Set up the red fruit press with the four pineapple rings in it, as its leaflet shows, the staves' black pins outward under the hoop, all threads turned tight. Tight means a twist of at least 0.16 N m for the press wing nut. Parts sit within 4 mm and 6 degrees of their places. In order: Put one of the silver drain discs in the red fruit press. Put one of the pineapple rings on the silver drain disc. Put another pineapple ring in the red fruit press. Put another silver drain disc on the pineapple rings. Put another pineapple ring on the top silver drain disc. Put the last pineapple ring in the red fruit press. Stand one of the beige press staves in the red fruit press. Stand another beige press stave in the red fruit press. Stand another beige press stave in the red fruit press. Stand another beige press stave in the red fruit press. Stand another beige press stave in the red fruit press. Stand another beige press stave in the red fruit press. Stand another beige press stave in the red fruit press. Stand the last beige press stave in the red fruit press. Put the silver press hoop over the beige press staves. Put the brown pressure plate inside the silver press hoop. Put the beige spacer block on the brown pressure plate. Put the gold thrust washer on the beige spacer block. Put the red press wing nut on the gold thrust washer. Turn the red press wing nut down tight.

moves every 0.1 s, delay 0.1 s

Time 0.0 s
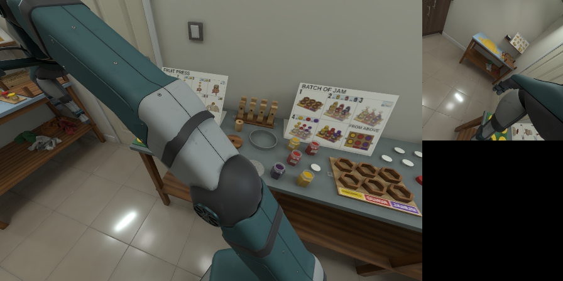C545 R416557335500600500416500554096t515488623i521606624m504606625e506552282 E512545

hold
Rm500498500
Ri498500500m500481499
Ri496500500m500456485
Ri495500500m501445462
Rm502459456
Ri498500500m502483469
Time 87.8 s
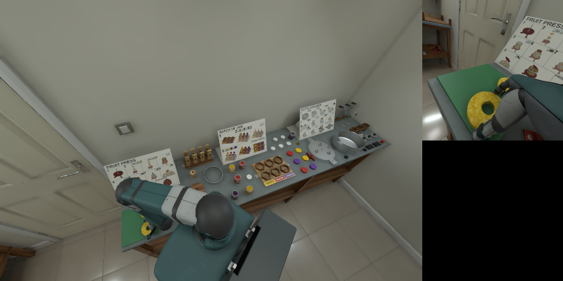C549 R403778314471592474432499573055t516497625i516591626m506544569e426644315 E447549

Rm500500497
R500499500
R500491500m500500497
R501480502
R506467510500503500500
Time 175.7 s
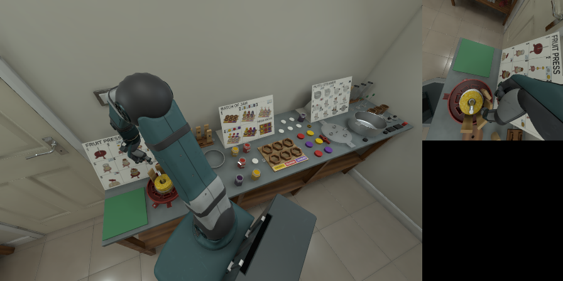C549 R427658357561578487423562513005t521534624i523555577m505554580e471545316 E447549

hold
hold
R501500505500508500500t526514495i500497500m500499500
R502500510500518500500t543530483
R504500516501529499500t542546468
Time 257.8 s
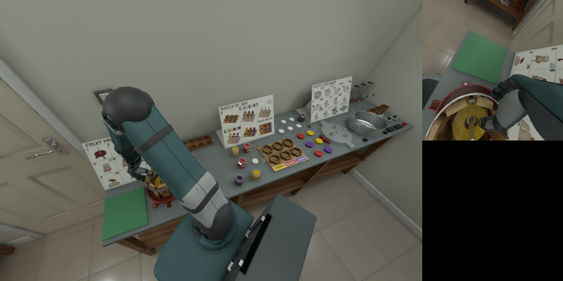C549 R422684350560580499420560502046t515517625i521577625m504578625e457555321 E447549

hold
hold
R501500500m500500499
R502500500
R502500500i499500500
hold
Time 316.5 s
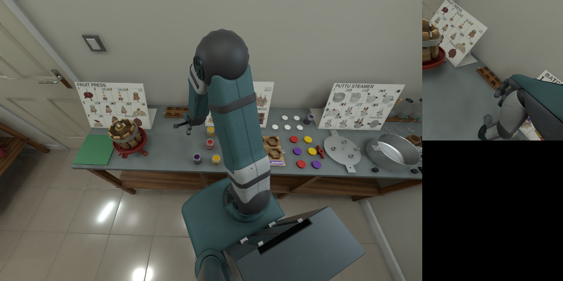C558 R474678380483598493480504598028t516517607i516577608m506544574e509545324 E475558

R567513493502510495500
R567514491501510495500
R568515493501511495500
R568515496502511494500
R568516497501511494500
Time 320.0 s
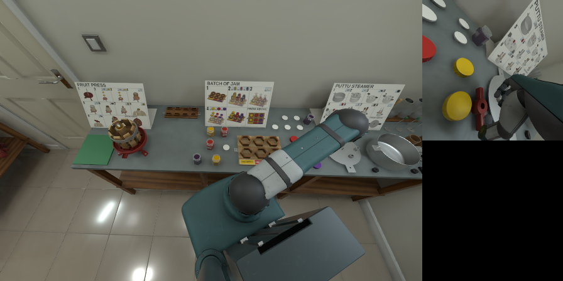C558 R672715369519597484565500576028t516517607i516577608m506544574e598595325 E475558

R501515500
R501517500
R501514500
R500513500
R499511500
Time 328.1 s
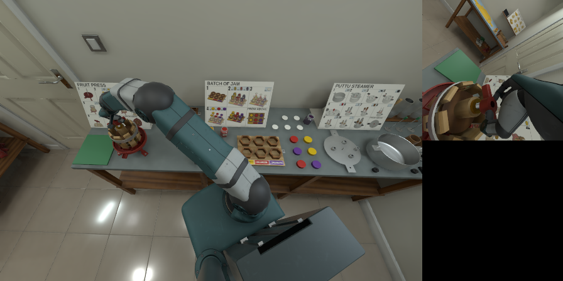C558 R377664384506597523404499529015t517526607i517566608m506545563e468572323 E475558

R500496498497505502500
R500495499497504502500
R500496499
R500498500499501500500
hold
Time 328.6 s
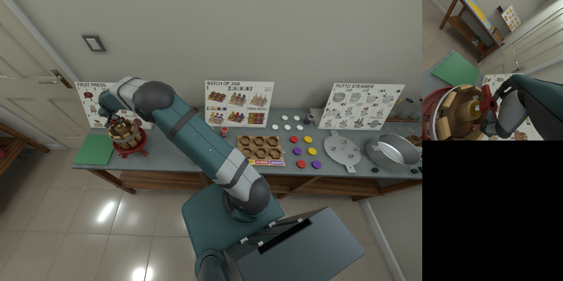C558 R377663383505598519406499534015t517526607i517566608m506545563e468571322 E475558

hold
hold
R501498499498503501500
R501498499496505501500
R501498500496505501500
R501498500497504501500
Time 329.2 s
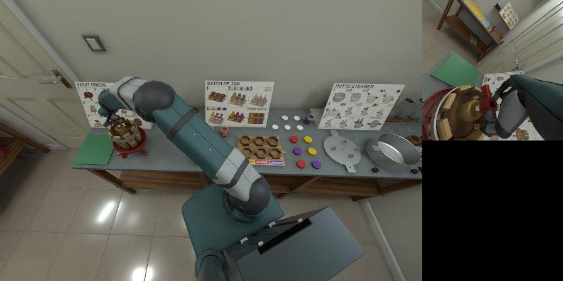C558 R378663383505599515408499539015t517526607i517566608m506545563e468571323 E475558

R501498499498503501500
hold
R500499500
hold
hold
hold
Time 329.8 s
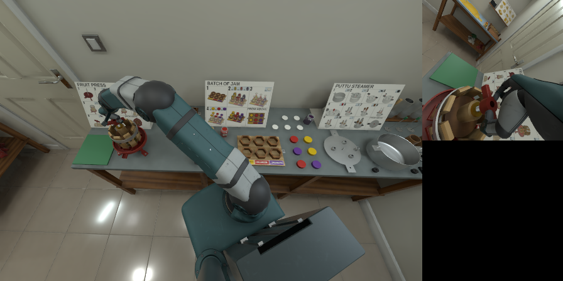C558 R378663383505599512409499542015t517526607i517566608m506545563e468571323 E475558

R500502500
R500505500
R500506500
R500505499
hold
R500500500
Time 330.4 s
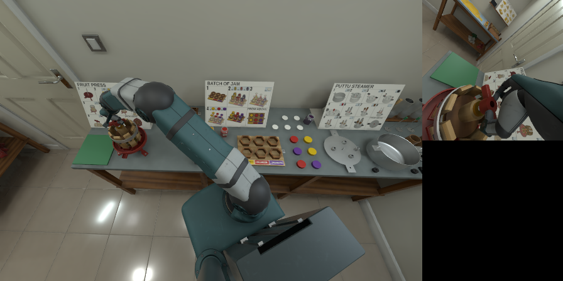C558 R378665383505599512409499542015t517526607i517566608m506545563e468572323 E475558

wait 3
R500501500t500504499i501495498
Rt499500500i500499500
Rt500498500i500502500
Rt500496501i500504500
Rt500490501i499511499m500499503
Rt499486509i498521512m500499507
Rt499482515i498528517m500498507
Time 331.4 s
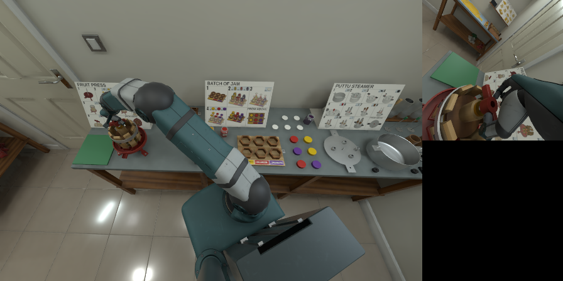C558 R378666383505599512409499542031t516516610i516579612m506544566e468573323 E475558

Rt499474513i500525512m500500507
Rt499479507i501512504m500500505
Rt501487501
R502497499496502498500t500496500i500502500
R504495499492506495500t500498499i500502499
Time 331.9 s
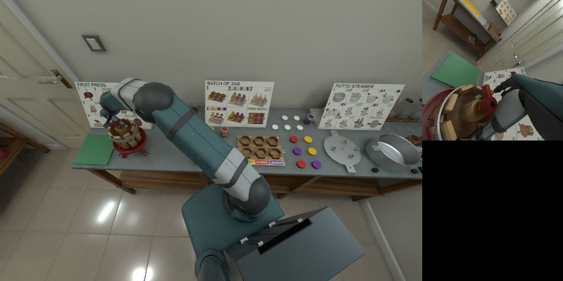C558 R378665382506599510410501543070t516489623i516604624m506543574e467573323 E475558

R506492499488509492500m500500501
R507491498485511489500
R506491498486510489500
R506493499490508491500
R513495502494506495500
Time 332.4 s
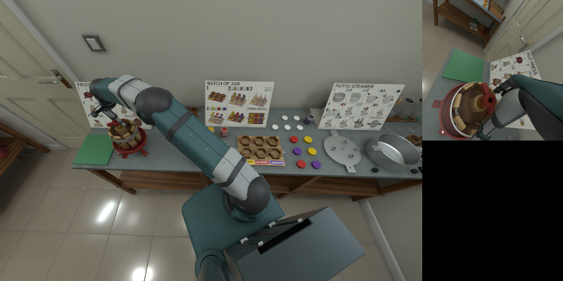C558 R382661380523596485421527554070t515487622i516601625m506543574e465579326 E475558

R523498506498505498500
R528499501
R528500492500502500500
R522500482500500500500
R515500475500498500500
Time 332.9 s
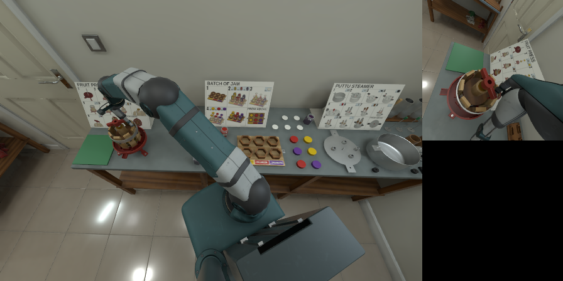C558 R394661378523596483424529558070t515487622i515602625m506543574e472568324 E475558

R505500472500496499500i500504499
R495500473500495499500i500505498
R483501479500495499500
R475501485500496500500
R471501496500497500500i501505498
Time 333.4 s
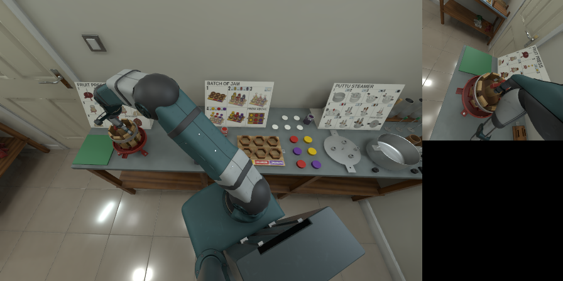C558 R390661366524596484420529552071t515487622i515603625m506543574e470566319 E475558

R470500506i501506498
R476500517500500500500i501507498
R483501524500502500500i501507497
R495501527500504500500i500505498
R506500528500504501500
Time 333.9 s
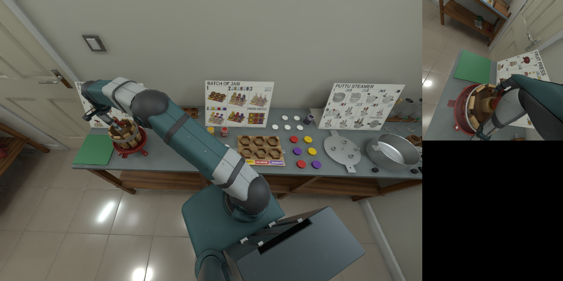C558 R380661376525595483421530553074t515488622i517609622m506543574e464580324 E475558

R516500523501504501500i499501500
R525500516500504500500
R529500505500504500500i499498501
R529500494i499497501
R525500484i499497501
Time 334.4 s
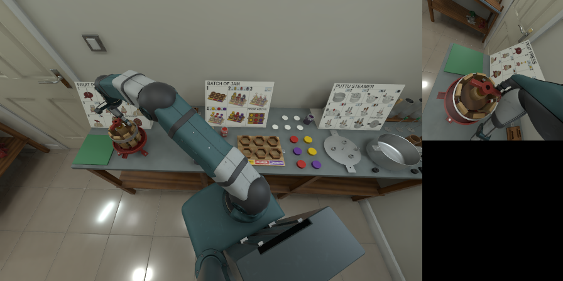C558 R393661379523596482424529558074t515488623i516609622m506543574e470572326 E475558

R519500477500499500500i499496501
R507500473500497500500i499496501
R496500472500495499500i500496501
R485501476499495499500i501496502
R477501483500495499500i501498501
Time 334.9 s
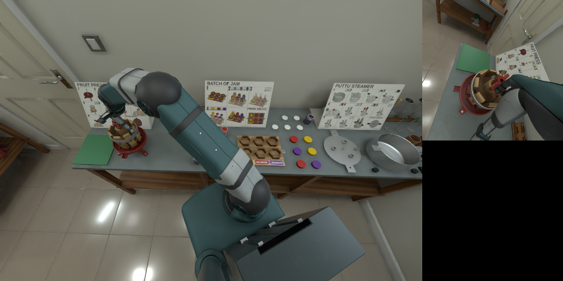C558 R393661368524596484421529554071t515488623i514605624m506543574e472564319 E475558

R472501494500496500500i501498501
R470501504500498500500i501500500
R474501513i502504499
R481501522500502500500i502507498
R492500528500503501500i501508497
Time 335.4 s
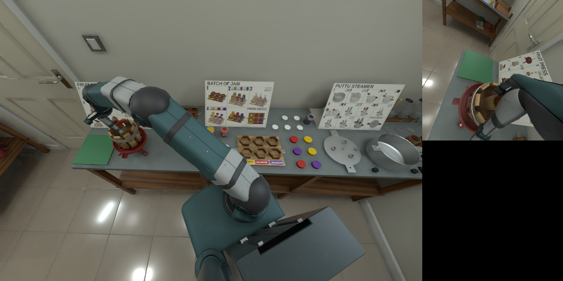C558 R380662371525595484420530551070t515488622i516601625m506543574e464577323 E475558

R503500529500504501500i500507497
R514500524500505500500i499506498
R523500518500505500500
R528500507i498505498
R531500497500502500500
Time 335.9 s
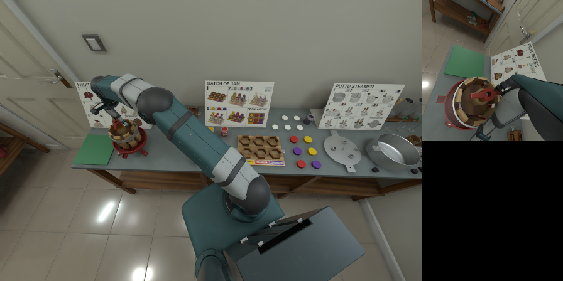C558 R388662381524596482423529557074t515488622i516610622m506543574e468576327 E475558

R527500486500501500500i498499500
R520500479500499500500i499497501
R509500474500497500500i499496502
R499500472500496500500i500496502
R488501475500495499500i501495502
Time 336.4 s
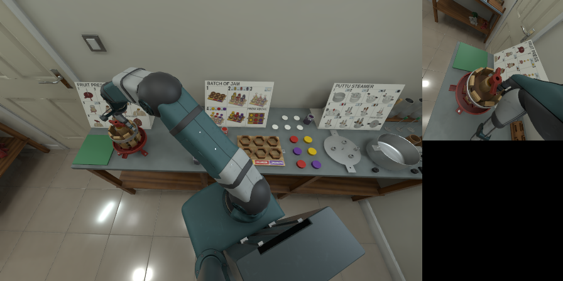C558 R395662370523596484422528555073t515488623i514608623m506543574e473564320 E475558

R479501481499495499500
R472501491i502498501
R469501501500498500500
R473501512
R479500521500501500500i501502499
